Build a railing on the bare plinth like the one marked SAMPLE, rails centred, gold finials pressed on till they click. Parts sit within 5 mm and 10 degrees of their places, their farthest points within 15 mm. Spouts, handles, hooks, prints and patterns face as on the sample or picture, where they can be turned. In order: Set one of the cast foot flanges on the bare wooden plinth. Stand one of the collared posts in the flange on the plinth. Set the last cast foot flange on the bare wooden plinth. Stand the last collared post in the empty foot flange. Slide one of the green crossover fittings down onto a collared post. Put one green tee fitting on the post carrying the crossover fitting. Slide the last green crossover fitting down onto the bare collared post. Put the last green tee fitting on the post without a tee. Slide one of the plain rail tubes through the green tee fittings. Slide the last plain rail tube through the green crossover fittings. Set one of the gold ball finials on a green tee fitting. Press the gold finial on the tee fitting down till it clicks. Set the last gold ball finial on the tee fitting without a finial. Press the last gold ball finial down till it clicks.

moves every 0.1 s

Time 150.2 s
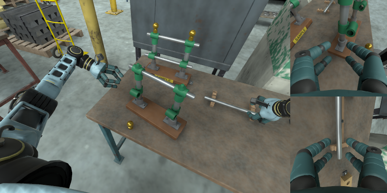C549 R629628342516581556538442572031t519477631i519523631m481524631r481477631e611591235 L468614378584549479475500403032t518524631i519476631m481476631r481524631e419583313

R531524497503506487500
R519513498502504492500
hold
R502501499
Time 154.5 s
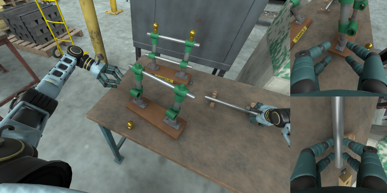C549 R638640345531575558534434567013t519486629i519515630m481515630r481486630e608594237 L468614378584549479475500403032t518524631i519476631m481476631r481524631e419583312

R466491446504504498500
R463491443504504498500
R461491443504504498500
R460491444504504498500
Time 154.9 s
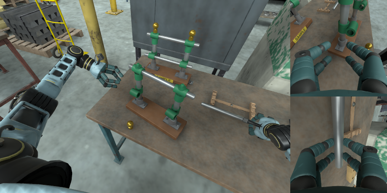C549 R627637328536571560535430562013t519486629i519515630m481515630r481486630e612596218 L468614378584549479475500403032t518524631i519476631m481476631r481524631e420583313

R460491445504504498500
R462491448504504498500
R468492456503504499500e503491468
R476494467502503499500
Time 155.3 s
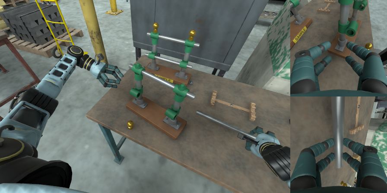C549 R615634311540567562536426557013t519486629i519515630m481515630r481486630e613594203 L468614378584549479475500403032t518524631i519476631m481476631r481524631e420583313

R486497480
R493499490
hold
hold
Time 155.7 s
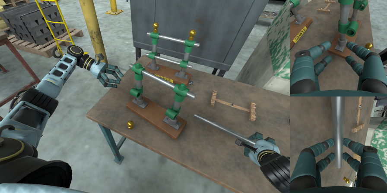C549 R611633306542567562536425556013t519486629i519515630m481515630r481486630e613593199 L469614378584549479475500403032t518524631i519476631m481476631r481524631e420583313

hold
R500499499 L500498498
R500495499e500496501 L500495498e501495501
R500489499e500489501 L500488499e501488501
R500480499t500525487i500461471e500481500 L500479499e501480501
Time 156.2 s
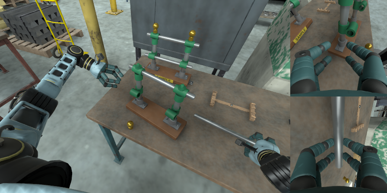C549 R611633306542567562536426556013t519486629i519515630m481515630r481486630e614592200 L468613378584549479475500403032t518524631i519476631m481476631r481524631e420583313

R500472499e500475500 L500471499e501474501
R500466499e501472501 L500466498e500471501
R500467499e501472501 L500468498e501471501
R500471499e500473501 L500471498e501472501
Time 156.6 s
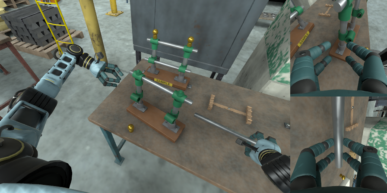C549 R611632306541567562536426556013t519486629i519514630m481515630r481486630e614591200 L468612378584549479475500403032t518524631i519476631m481476631r481524631e419581313

R500473499e500473500 L500472498e502473501
R500473499e500473500 L500472499e502472501
R500472498e500473500 L500472498e502472501
R500472498501500500500e500473500 L500472498e501472501
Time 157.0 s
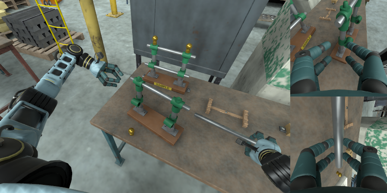C549 R611632306541567562536426556013t519486629i519514630m481515630r481486630e614592200 L468612378584549479475500403032t518524631i519476631m481476631r481524631e419582313

R500474498e499474500 L500474498e502473501
R500480499e498477500 L500480498e503475501
hold
hold
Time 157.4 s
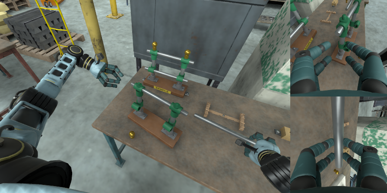C549 R611633306542566562536425555013t519486629i519514630m481515630r481486630e613593199 L468614378584549479475500403032t518524631i519476631m481476631r481524631e420583313

hold
hold
L500498499
hold
Lt500501500i500499500m500499500r500501500
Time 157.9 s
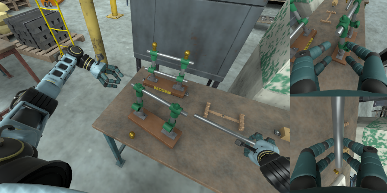C549 R611633306542566562536425555013t519486629i519514630m481515630r481486630e613593199 L468614378584549479475500403032t518524631i519476631m481476631r481524631e420583313

R497501495 Lt500513500i500487500m500487500r500513500
R491504490 Lt500525500i500475500m500475500r500525500
R482509481501501499500 Lt500534500i500465500m500465500r500535500
R474513472502502499500 Lt500528499i500470500m500470499r500530499
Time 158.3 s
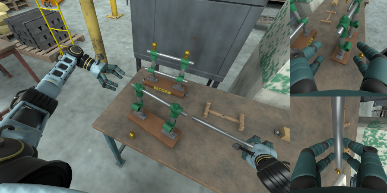C549 R608635302542566562536425555013t519486629i519514630m481515630r481486630e613593197 L468614378584549479475500403084t518551632i519451632m481451632r481549632e420583313

R467517465504503498500
R463519462505503498500
R462519462505503497500e483510479
R464518465505504497500e482511482
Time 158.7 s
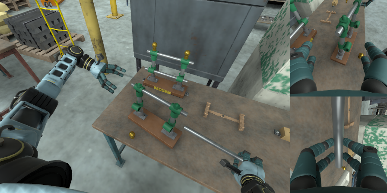C549 R597640292546562564536422550013t519486629i519514630m481515630r481486630e608595190 L468614378584549479475500403109t518562631i519437631m481438631r481562631e420583313

R470514472504504497500 Lm500499500r500501500
R477510482504503498500
R486505490
R493502496
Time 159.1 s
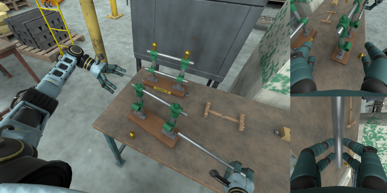C549 R589644285550558565535418545013t519486629i519514630m481515630r481486630e603599186 L469614378584549479475500403109t518562631i519437631m481437631r481563631e420583313

R497501498
hold
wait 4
R501500499
R502500498
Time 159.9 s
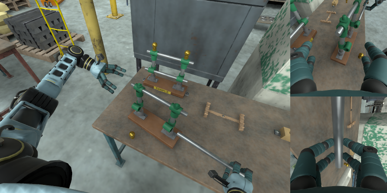C549 R588645285550558565535418546013t519486629i519514630m481515630r481486630e603599186 L469614378584549479475500403109t518562631i519437631m481437631r481563631e420583313

hold
hold
hold
R499499499
R496499502
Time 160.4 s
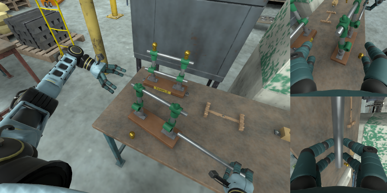C549 R588645285550558565535418546013t519486629i519514630m481515630r481486630e603599186 L469614378584549479475500403109t518562631i519437631m481437631r481563631e420583313

R493499504
R491500506t500524488i500460471m500460471
R490500506
R489500507
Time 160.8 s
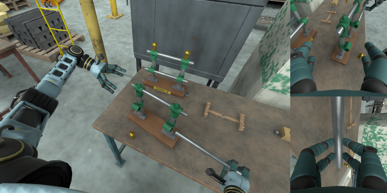C549 R586645287550558565535418545013t519485629i519514630m481515630r481486630e600602188 L469614378584549479475500403109t518562631i519437631m481437631r481563631e420583313

R489499507
R490499507
R490499507
R492500507
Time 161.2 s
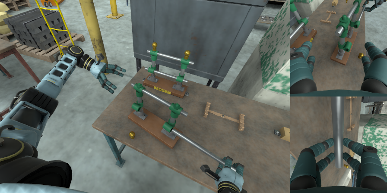C549 R582645289550558565535418546013t519485629i519514630m481515630r481486630e597606190 L469614378584549479475500403109t518562631i519437631m481437631r481563631e420583313

R494500507
R497500506
R498500505
R499499503
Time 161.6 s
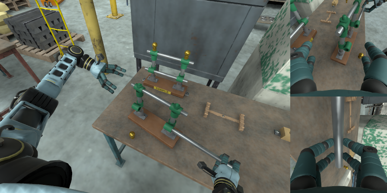C549 R581645292550558565535418546013t519485629i519514630m481515630r481486630e595608192 L469614378584549479475500403109t518562631i519437631m481437631r481563631e420583313

hold
R500499500
hold
hold
R493500504
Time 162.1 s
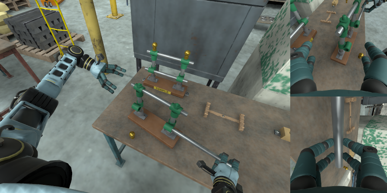C549 R580645293549558565535418546013t519485629i519514630m481515630r481486630e595608192 L469614378584549479475500403109t518562631i519437631m481437631r481563631e420583313

R485500510
R476500517
R470500522
R465500525e471521531
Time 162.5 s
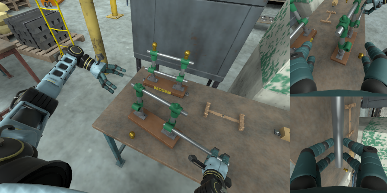C549 R573645298550558565535418546013t519485629i519514630m481515630r481486630e589613198 L469614378584549479475500403109t518562631i519437631m481437631r481563631e420583313

R464500525500501500500e470519533
R464500525
R465500525
R464500525
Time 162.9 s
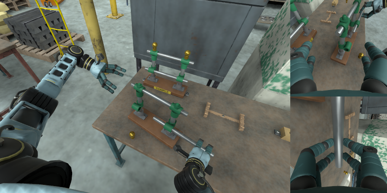C549 R562645306550558564535418545013t519485629i519514630m481515630r481486630e578619208 L469614378584549479475500403109t518562631i519437631m481437631r481563631e420583313

R465500525
R469500521
R476499517
R485500510
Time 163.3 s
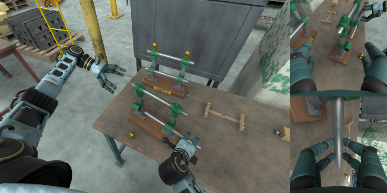C549 R551645314550557564535418545013t519485629i519514630m481515630r481486630e569621217 L469614378584549479475500403109t518562631i519437631m481437631r481563631e420583313

hold
hold
hold
R497499501
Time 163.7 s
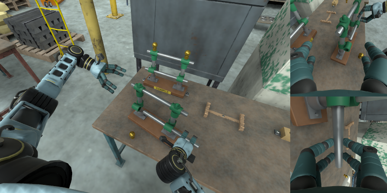C549 R549645315550558565536418545013t519485629i519514630m481515630r481486630e567621218 L469614378584549479475500403109t518562631i519437631m481437631r481563631e420583313

R492498504
R489498507
R488498508
R488499508
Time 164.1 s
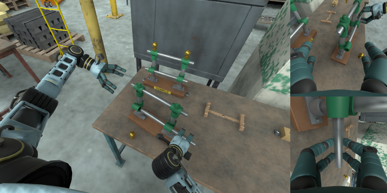C549 R546645318550558564535418545013t519485629i519514630m481515630r481486630e564621221 L469614378584549479475500403109t518562631i519437631m481437631r481563631e420583313

R488499508e493498513
R490500506
R493500505501500501500
R496501503 L501499498
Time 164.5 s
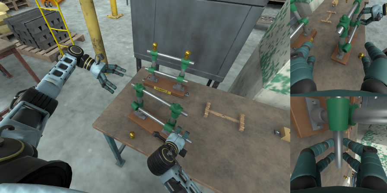C549 R543645320550557565536418545013t519485629i519514630m481515630r481486630e562621224 L469614378584549479475500403109t518562631i519437631m481437631r481563631e420583313

R496501503501501501500
R496501502
R496500502
hold
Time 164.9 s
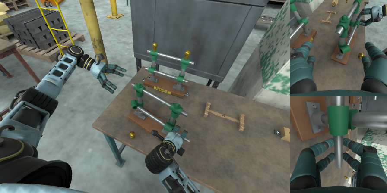C549 R541645322551557564536418544013t519485629i519514630m481515630r481486630e561621226 L469614378584549479475500403109t518562631i519437631m481437631r481563631e420583313

hold
hold
hold
R505500496
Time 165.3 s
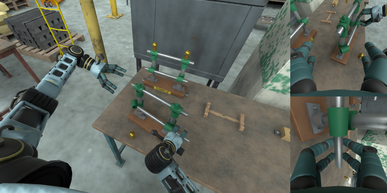C549 R541645322551557564536418544013t519485629i519514630m481515630r481486630e560621226 L469614378584549479475500403109t518562631i519437631m481437631r481563631e420583313

R510499492
R516500487
R519500485
R518500485
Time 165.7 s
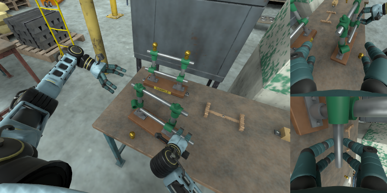C549 R546646318550557565537418544013t519485629i519514630m481515630r481486630e564621222 L469614378584549479475500403109t518562631i519437631m481437631r481563631e420583313

R515499487
R510499491
hold
hold
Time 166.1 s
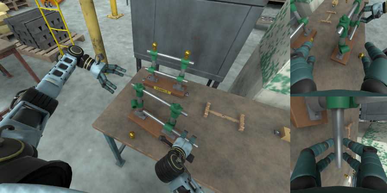C549 R549645316550557565536418544013t519485629i519514630m481515630r481486630e567621219 L469614378584549479475500403109t518562631i519437631m481437631r481563631e420583313

hold
L502507494
L504517488
Rt500523489i500460470m500460470 L506531481500501500500
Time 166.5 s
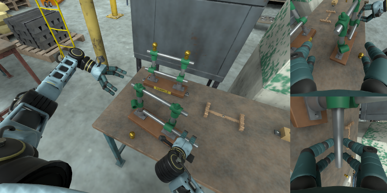C549 R549645315550557564536418544013t519485629i519514630m481515630r481486630e567621219 L469617376584549479475500403109t518562631i519437631m481437631r481563631e419584312

L508541476
L509549473500502500500
L510553473500503500500
L510555474500504501500
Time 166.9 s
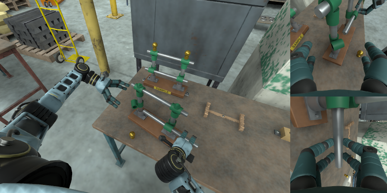C549 R549645316551557564536418544013t519485630i519514630m481515630r481486630e567621219 L472633369584549477473500404109t518562631i519437631m481437631r481563631e418591307

L509553476500504501500
L507544480500504501500
L505533485
L503518491
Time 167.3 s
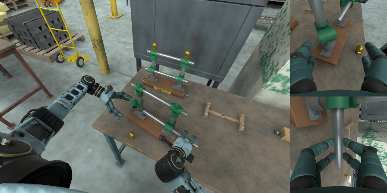C549 R549645316550557564536418544013t519485630i519514630m481515630r481486630e567621219 L474648362583549473469500405109t518562631i519437631m481437631r481563631e422596305

L501508495
hold
hold
hold
L501499498
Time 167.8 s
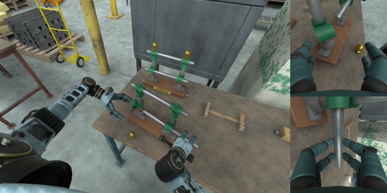C549 R549645316551557564536418544013t519485630i519514630m481515630r481486630e567621219 L474649362582550473469500405109t518562631i519437631m481437631r481563631e423597304

L502499496
L502499494501501501500
L502499492
L502499492
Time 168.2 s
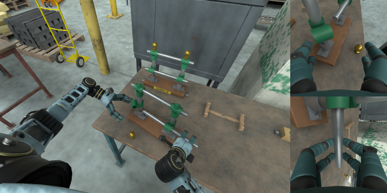C549 R549645316550557565536418544013t519485630i519514630m481515630r481486630e567621219 L475649360582551473468500405109t518562631i519437631m481437631r481563631e421597303

L502499493
L502499494
L501499494
L501499494
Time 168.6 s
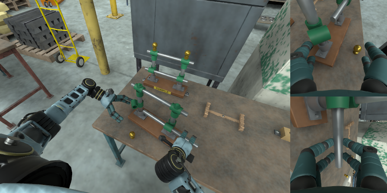C549 R549645316550557564536418544013t519485630i519514630m481515630r481486630e567621219 L475649359582551473468500405109t518562631i519437631m481437631r481563631e420597302

L500499493
L499499493
L499499492
L498499492e493498497
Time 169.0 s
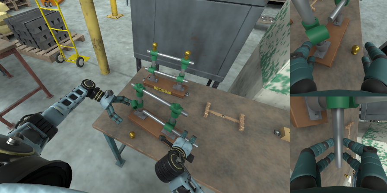C549 R549645316550557564536418544013t519485630i519514630m481515630r481486630e567621219 L475649357582551473468500405109t518562631i519437631m481437631r481563631e418598300

L499499492e493498497
L499499492
L500499492
L500499493
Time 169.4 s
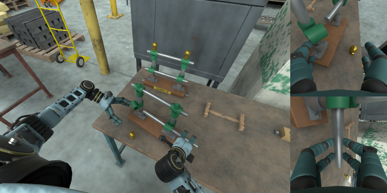C549 R549645316550557564536418544013t519485630i519514630m481515630r481486630e567621219 L475649355582551473468500405109t518562631i519437631m481437631r481563631e415597298

L500499493
L500499492
L501499492
L501499492
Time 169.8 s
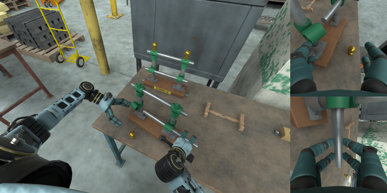C549 R549645316550557564536418544013t519485630i519514630m481515630r481486630e567621219 L474649353582551473468500405109t518562631i519437631m481437631r481563631e414597297

L501499492
L501499492
L502499492
L502499493
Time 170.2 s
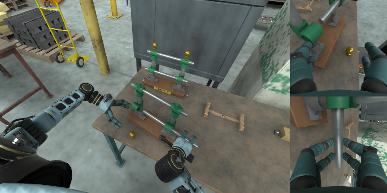C549 R549645316550557564536418544013t519485630i519514630m481515630r481486630e567621219 L475649351582551473468500405109t518562631i519437631m481437631r481563631e412597295

L502499493
L502499494
hold
hold
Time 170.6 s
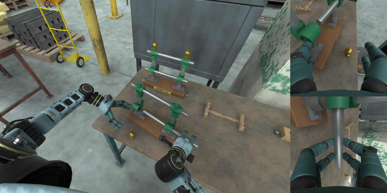C549 R549645316550557564536418544013t519485630i519514630m481515630r481486630e567621219 L475649349582551473468500405109t518562631i519437631m481437631r481563631e411597294

hold
L496499502
L492496507
L491487514500499500500
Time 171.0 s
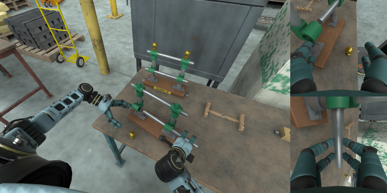C549 R549645316550557565536418544013t519485630i519514630m481515630r481486630e567621219 L474649351582551473468500405109t518562631i519437631m481437631r481563631e411597294

L493476521
L495463528500498500500
L495454533500497499500
L495449537
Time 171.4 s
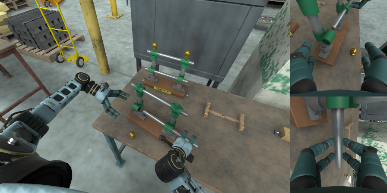C549 R549645316551557564536418544013t519485630i519514630m481515630r481486630e567621219 L472637360583550475471500404109t518562631i519437631m481437631r481563631e413594299

L495447538500497499500
L495448538500497500500
L495450536500497500500
L496458530500497499500
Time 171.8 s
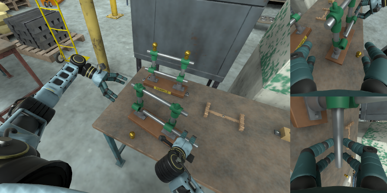C549 R549645316550557565536418544013t519485630i519514630m481515630r481486630e567621219 L469620373584550477474500404109t518562631i519437631m481437631r481563631e417588308

L497468522
L499481512
hold
hold
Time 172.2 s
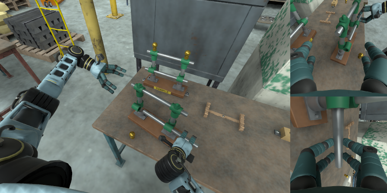C549 R549645315550557565536418544013t519485630i519514630m481515630r481486630e567621219 L469614378584549478475500403109t518562631i519437631m481437631r481563631e421583313

hold
hold
R501500499
R502500500500499500500
R502500501500498500500
